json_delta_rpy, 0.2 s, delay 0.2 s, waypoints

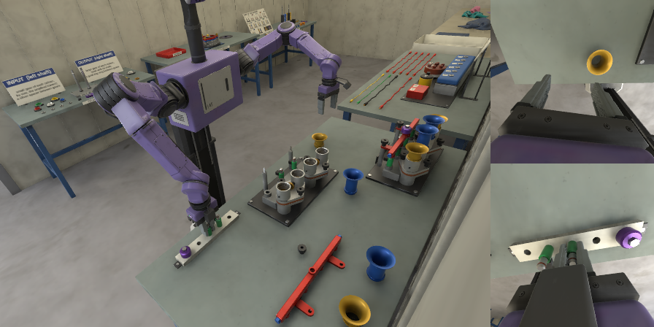R 399 -421 42, 0 0 -100, -9 -100 0, 20. L 468 380 169, 0 0 -100, -27 -96 0, 78. Base. Camera 953 -807 781, -54 60 -59, 79 61 -10

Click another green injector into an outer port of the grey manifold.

{"right": {"position": {"x": 12.5, "y": 8.8, "z": 42.0}, "rotation": {"roll": 0.0, "pitch": -0.1, "yaw": 0.0}, "grip": 0.00}, "left": {"position": {"x": 0.0, "y": 0.1, "z": 0.1}, "rotation": {"roll": 0.1, "pitch": -0.3, "yaw": 0.0}}}
